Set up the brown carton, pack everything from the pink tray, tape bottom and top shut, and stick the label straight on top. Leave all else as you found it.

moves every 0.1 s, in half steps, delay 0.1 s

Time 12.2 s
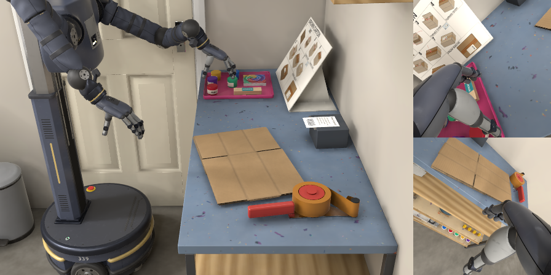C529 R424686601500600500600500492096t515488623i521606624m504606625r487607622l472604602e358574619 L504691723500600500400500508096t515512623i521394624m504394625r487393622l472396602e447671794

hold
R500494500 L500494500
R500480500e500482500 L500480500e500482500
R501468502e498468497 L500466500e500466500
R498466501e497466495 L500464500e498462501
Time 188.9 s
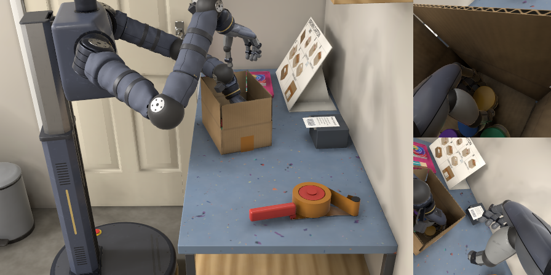C529 R518632608507600505579491561060t515509625i521584625m504584625r488585621l473587609e466639540 L521712636480597485407486533043t515483624i521424626m504425625r488432622l472429609e468662723

Lt500507500i500492500m500492500r500488500l501488500
L500500500i500494500r500488500
Lr500490500l501493500
Lr500495500l500497500
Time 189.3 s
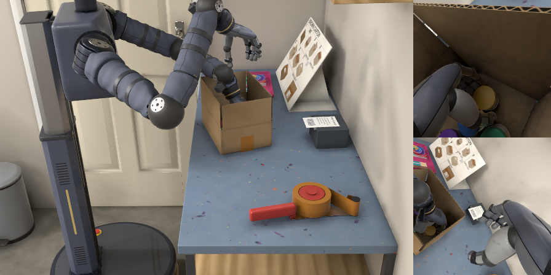C529 R518632608507600505579491561060t515509625i521584625m504584625r488585621l473587609e466639540 L521712636480597485407486533057t515489625i521417626m504417625r487419622l473418609e468662723

L500496500l500497500
L500480500
L500454500
L500416500
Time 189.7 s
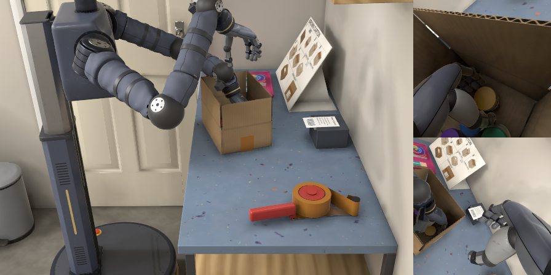C529 R518632608507600505579491561060t515509625i521584625m504584625r488585621l473587609e466639540 L521709636480597485407486533058t515490624i521417626m504417625r487416622l473414609e468661723

L500384500e523444506
L500370500e526432505
L500368500e524430498
L500368500
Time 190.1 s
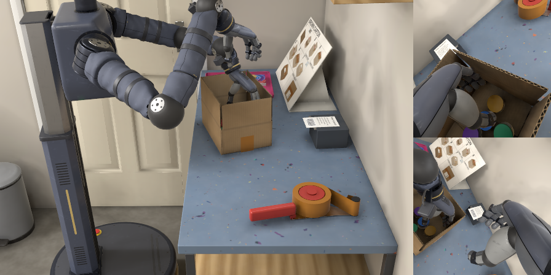C529 R518632608507600505579491561060t515509625i521584625m504584625r488585621l473587609e466639540 L521681636481597485406487533058t515490624i521417626m504417625r487416622l473414609e474647724

L500374500
L498400499
L498432499
L500466500
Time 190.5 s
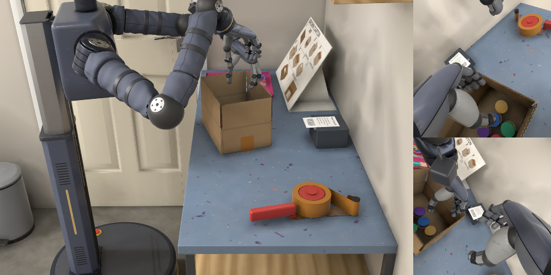C529 R518632608507600505579491561060t515509625i521584625m504584625r488585621l473587609e466639540 L521659636481597485406486533058t515490624i521417626m504417625r487416622l473414609e476636722

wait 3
L500500500
hold
Lt500501500i500497499
Lt500512500i500485497m500492499r500496500l500499500
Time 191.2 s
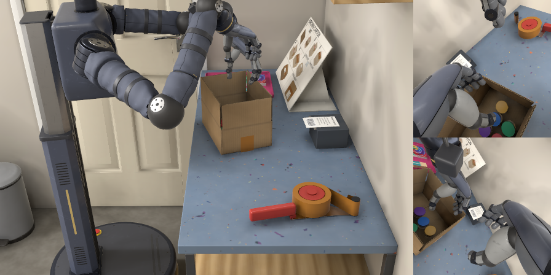C529 R518632608507600505579491561060t515509625i521584625m504584625r488585621l473587609e466639540 L521658636480597485407486533058t515490624i521417626m504417625r487416622l473414609e477635722

Lt500529495i500472493m500478496r500484498l499491498
Lt500539486i499463486m500462488r500468492l498479491
Lt502532485i500468484m500463485r500461485l497470482
Lt500520486i500480488m500477489l498472480
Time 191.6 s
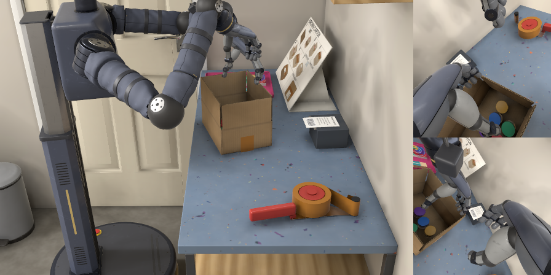C529 R518632608507600505579491561060t515509625i521584625m504584625r488585621l473587609e466639540 L521658636480597485407486533096t515523618i521384616m504388619r487393618l471400604e477635722

Lt500508493m500488493
Lt499504496r500493495l500491491
Ll500496495
L506506524506488500500t500493506i500509508m500510508r500508507l502507507
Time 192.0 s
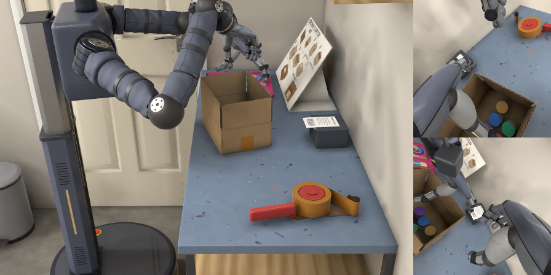C529 R518632608507600505579491561060t515509625i521584625m504584625r488585621l473587609e466639540 L521658636480597485407486533096t515536607i521370607m504370609r487371606l470376585e477635722

L517518564517468500500t500488509i500513510m500513510r500512510l502511511
L523522598523454500500t500488509i500514510m500513510r500512510l501512511e497482537
L526520619524448498500t500491506i500513508m500511508r500512508l500505504
L526514625523448496500t500495503i500505503m500505503r500506504l500503502
